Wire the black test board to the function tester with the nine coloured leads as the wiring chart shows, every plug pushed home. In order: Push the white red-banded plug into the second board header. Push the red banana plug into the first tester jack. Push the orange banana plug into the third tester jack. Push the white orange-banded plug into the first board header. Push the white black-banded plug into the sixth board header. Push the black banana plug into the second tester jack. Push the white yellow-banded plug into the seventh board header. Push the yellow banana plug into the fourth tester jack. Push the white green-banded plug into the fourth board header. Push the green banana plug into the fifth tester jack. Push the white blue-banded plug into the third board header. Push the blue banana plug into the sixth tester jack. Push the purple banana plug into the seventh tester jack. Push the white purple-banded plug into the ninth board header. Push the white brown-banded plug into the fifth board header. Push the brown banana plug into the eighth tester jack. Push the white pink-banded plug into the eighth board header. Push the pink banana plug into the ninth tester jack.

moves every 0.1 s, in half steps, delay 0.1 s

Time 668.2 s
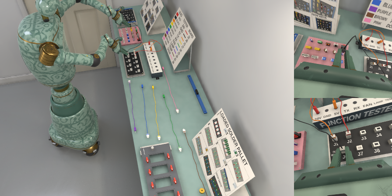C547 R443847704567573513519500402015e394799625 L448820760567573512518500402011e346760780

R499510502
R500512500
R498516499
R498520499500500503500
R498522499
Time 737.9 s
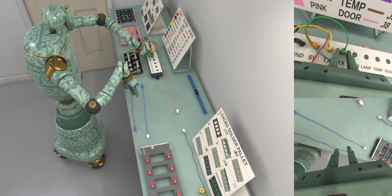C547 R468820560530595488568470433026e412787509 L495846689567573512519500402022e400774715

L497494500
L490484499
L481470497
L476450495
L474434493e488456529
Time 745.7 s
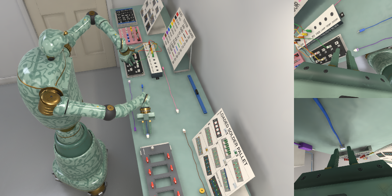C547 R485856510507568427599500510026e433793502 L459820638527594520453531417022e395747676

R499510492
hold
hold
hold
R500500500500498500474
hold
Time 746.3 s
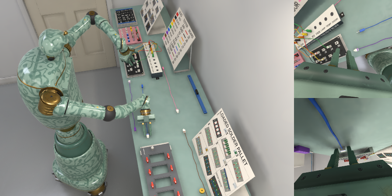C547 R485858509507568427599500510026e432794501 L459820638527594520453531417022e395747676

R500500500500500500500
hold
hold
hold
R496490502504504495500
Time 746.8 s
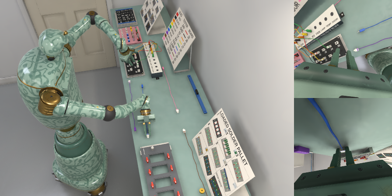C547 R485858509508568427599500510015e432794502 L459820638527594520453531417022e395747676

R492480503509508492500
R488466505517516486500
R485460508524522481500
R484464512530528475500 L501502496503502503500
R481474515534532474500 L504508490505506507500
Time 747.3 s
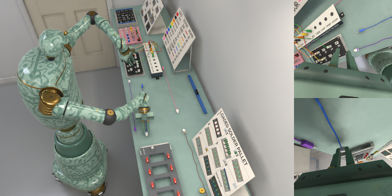C547 R483852510508576435599490500015e434791491 L459820638527594520453531417022e395747676

R483478517535534472500 L507518483511512512500
R483480517535534472500 L513526476517516517500
R484480518536534471500 L516534466521522524500
R484480518536532471500 L520540462523526528500
R484478518535532472500 L521542460526528531500
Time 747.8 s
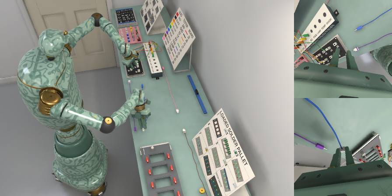C547 R479846515513590458589470466015e434788476 L462826633517594528439533428022e406747667

R486478519535532472500 L521544460528530532500
R487476518536532471500 L523544459528530532500
R487476518536532471500 L523544459526530531500
R486476517536532471500 L524542460526530531500
R487474518535532472500 L524542460526530531500
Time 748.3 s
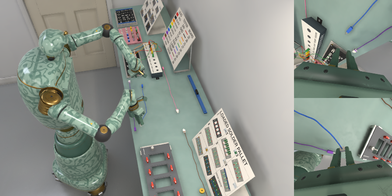C547 R475840519529594482565467432015e429789463 L468837622501588548415525455022e424755643

R486474517535530472500 L523544464526530531500
R488474516535530472500 L519546469527528529500
R489480512530526475500 L514542478523526525500
R492482509521520482500 L512536484520522520500
R493488508513512488500 L509526492514516515500
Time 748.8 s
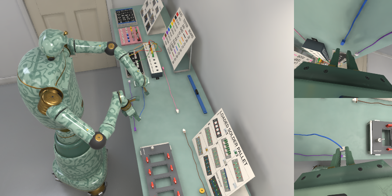C547 R472834523549587499536479409015e424792454 L473849613493574567402506482022e429771617

R496494505509508492500 L504518495509510508500
R499496502
hold
L500500503500500500500
hold
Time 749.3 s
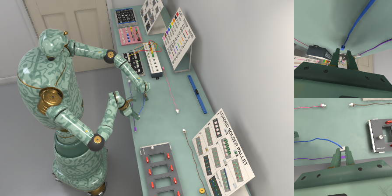C547 R472832524554584502528484405015e422794453 L475853611493568573400500490022e428778609

hold
L498502511
L497506524501502498500
L496512529
L497514524500502500500
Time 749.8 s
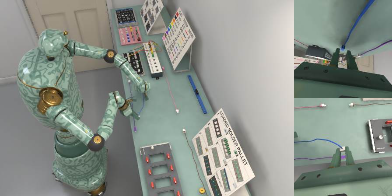C547 R472832524554584502528484405015e422794453 L474854614493568573400500491022e428779611

L497516519
L499516513
L499510507
hold
hold
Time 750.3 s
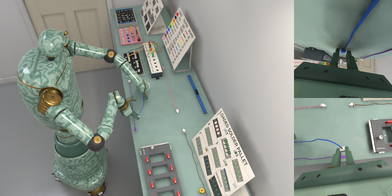C547 R472832524554584502528484405015e422794453 L474858618494568573400500492022e427781613

hold
L500498500500500500478
hold
L498500499
hold
hold
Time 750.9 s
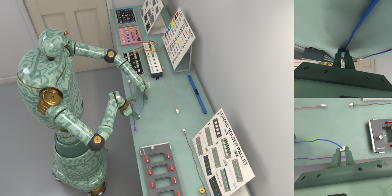C547 R472832524554584502528484405015e422794453 L474858618494568573400500492011e427781613

hold
R500494503503502497500 L497490497497496495500
R500488506505506494500 L494480495492492491500
R498482509509508492500 L491466489485486484500
R499480510509508492500 L486458485482480479500
R499480510509508492500 L486458480476474473500
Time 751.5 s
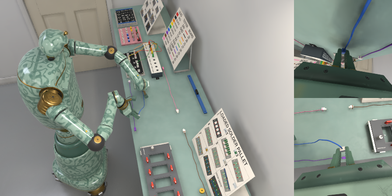C547 R472830525557582503525487404015e422794453 L473854617495572569401506486011e428775618

R499480510509508492500 L486462474473470471500
R499480510511510491500 L487464473471468467500
R499480510511510491500 L488466471471468467500
R501480511509510489500 L488466471471468467500
R502480510508508491500 L490466472471468467500
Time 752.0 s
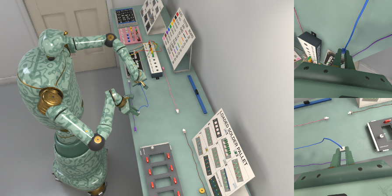C547 R472825528563577506516494401015e422795454 L470845611502586550413526458011e428761632

R501484508508508494500 L490466472471470467500
R499486504507506495500 L491464471470470468500
R499492502504504495500 L489464470470470468500
L490464472471470467500
L491464474471470467500
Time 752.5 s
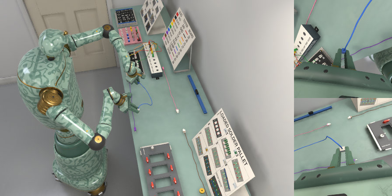C547 R472822529568573506510500400015e422796456 L467836604518594529438534429011e423753644

L491462474471470467500
L491462474472470468500
L493462475474472469500
L494470479477476475500
L495476485483482480500
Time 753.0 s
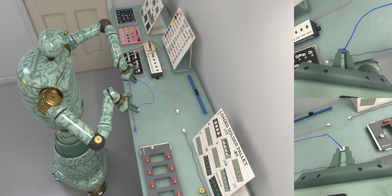C547 R472822529568573506509500400015e422796456 L465826597540591514470527408011e418749653

L497484492489488485500
L497490495494492492500
L498496496497496497500
hold
hold
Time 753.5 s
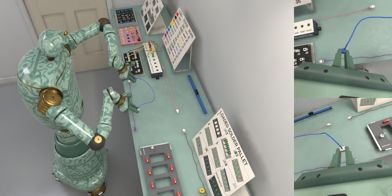C547 R472822529568573506509500400015e422796456 L464823595549587510483521404011e417748654

hold
hold
hold
B500505501
B499514502
R499498504 B498524504
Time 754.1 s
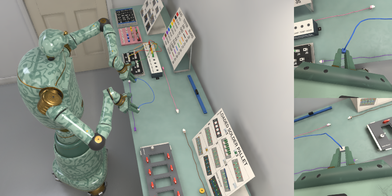C547 R472822530568573507510500400015e422796456 L464823595548587510483521404011e417748655

L496500507498500499500 B498532505
B498539506
B497546507
L500498500 B496552508
B496555509
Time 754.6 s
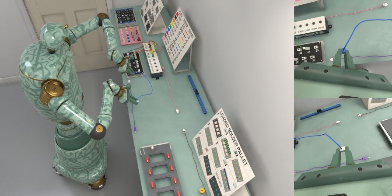C547 R470822550568573508511500401015e421796475 L461823615549587511485521403011e412748674

B496558510
B496559510
B496559509
B496555509
B496552508
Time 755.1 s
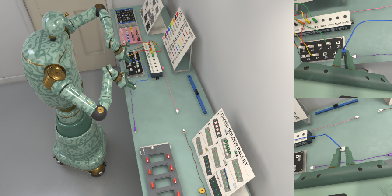C547 R464822584568573510515500401015e419796507 L453823649548587512488520403011e403748705

B497546507
B498540506
B498534506
B498525504
B499515503
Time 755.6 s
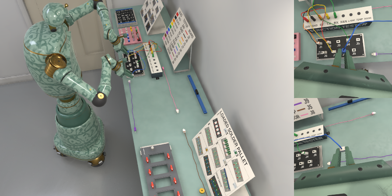C547 R460822610567573511517500401015e416796532 L447823674548587513491520403011e395748730

hold
hold
hold
hold
R499498504 L499498504
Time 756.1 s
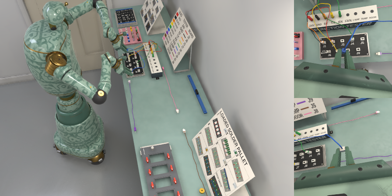C547 R459822614567573512518500402015e415796536 L446823678548587514491521403011e393748734

R499500513 L501498514498498499500
R501500530 L502498531498496496500
R500500558 L504498559494494492500
R501500581 L506498585492490488500
R502500598 L507496604491488486500
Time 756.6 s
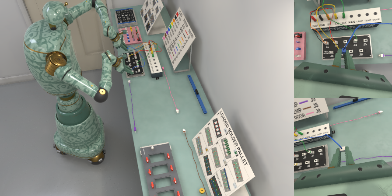C547 R459822620567573512518500402015e417797543 L447822684550586514494519402011e389749739

R503500606e518502601 L509496611491488486500
R502500608e514496603 L510494613490488484500
R502500608e508492603 L509494614490486484500
R502500608e502490600 L509494614490486484500
R503500609e495482600 L509494611491486486500
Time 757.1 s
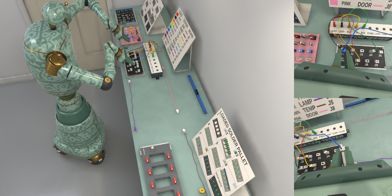C547 R460822647567573511517499402015e421798570 L449821713559580512507509401011e368755755

R503500609e490478600 L508496603492488488500
R501502605e485474596 L506496587492490488500
R501514602e478474595 L503496564495492490500
R502530595503496500500 L502496537497496495500
R500558569 L501498514
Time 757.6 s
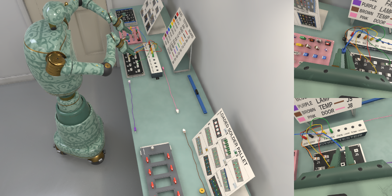C547 R461824675567573511517499401015e418792596 L452821737566574512518501402011e353758761

R501580541 L500498503
R501578520
R501564508
R499546502
R498534499500500500500
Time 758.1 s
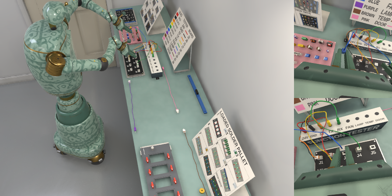C547 R461841686567573513518500402015e410793608 L452820739567573512518500402011e352758761

R498518499
hold
hold
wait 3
R500502500
R499506502
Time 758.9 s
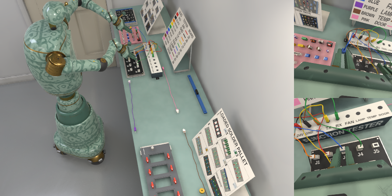C547 R461845686567573513518500402015e409795608 L452820739567573512518500402011e352758761

R497510500
R498510499
R500510497e500496503
R500510500e500496503
R500510500
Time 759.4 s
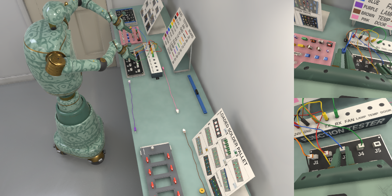C547 R461848686567573513518500402015e408795609 L452820739567573512518500402011e352758761

R500510500
R500512500
R500516500
R500520500
R500520500
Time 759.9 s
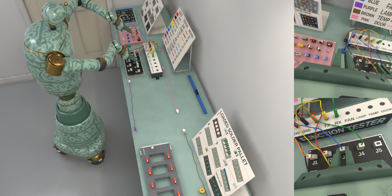C547 R461849686568572513518500402015e408795610 L452820739567573512518500402011e352758761

R500520500
hold
hold
hold
R500506500
R500498500499500504510
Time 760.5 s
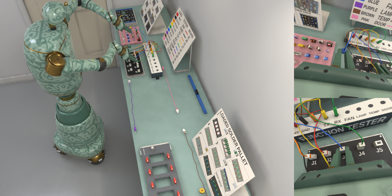C547 R461850686568572513518500402015e407795610 L452820739567573512518500402011e352758761

R500496500500500503507
hold
hold
R497496497
R489484498
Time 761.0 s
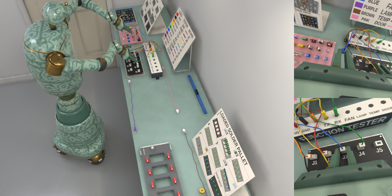C547 R461850686567573513518500402022e408795610 L452820739567573512518500402011e352758762

R480468496
R477446496
R478426494e519486485
R481408491497500500500e522480484
R485400484496498502500e523480483
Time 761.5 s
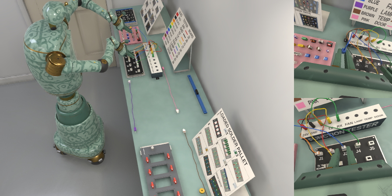C547 R456837685567573513519500402022e411795606 L452820739567573512518500402011e352758761

R491416455493496505500e527492463
R498438424489492506500e531502437 L500498497
R506468399486490509500e531512419 L508500488
R508488390485488511500e527514412 L517500475
R511498387482488511500e522512408 L533500457
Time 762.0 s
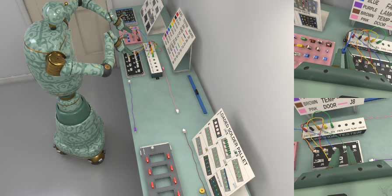C547 R455821668562578512526494404022e418794593 L453820737567573512518500402011e352758761

R509498386482488511500e517506408 L546500439
R509500386483488514500e514502408 L556502427
R509500386483488514500 L560502419
R511500384482488511500 L564502415
R509498386482488511500 L564502415e584498443
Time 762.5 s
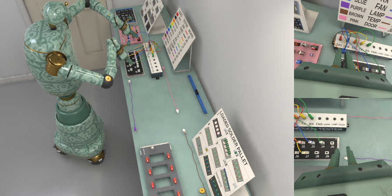C547 R458821639553585507538484409022e423796568 L466821720567574512518500402011e370757754

R508500385483488514500 L564504415e582498436
R508498385484488512500 L562502416e574502434
R508500385484488512500 L562502416e570508429
R509498386484488512500 L562500416501500498500e567510423
R508498385483488514500 L562502416e561510418
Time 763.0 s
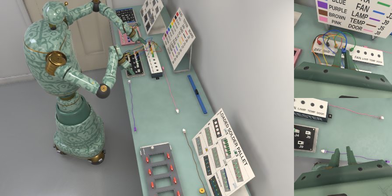C547 R460820610544590500551476417022e421792544 L483822698567574512518500402011e391758737

R508498385481486513500 L561508418e554514414
R508496385482486511500 L552528431
R507498386484488512500 L539552446
R507498397485490511500 L525558469
R507498410486490509500 L513554485
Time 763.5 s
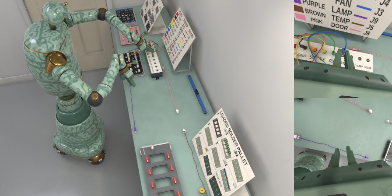C547 R463820580535593492563470428022e413787524 L496830680567573513519500402011e404764716

R504496437491494508500 L503542497
R502496462493496505500 L499532502
R502498483e494504495 L499518502
hold
R498500499
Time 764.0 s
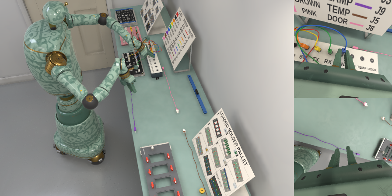C547 R464820568531594488568469433022e408784516 L498839679567573513518500402011e405771711

hold
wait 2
R500500503 L499498502
hold
R499498502 L499498502
hold
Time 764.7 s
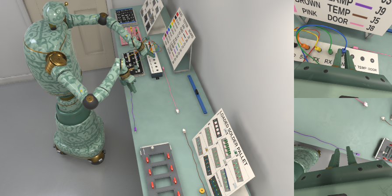C547 R464820569531594487567469433022e408785516 L497839679567573513519500402011e405771712

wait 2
L498502499
L494504498
L494506498
L496508499
L498510499
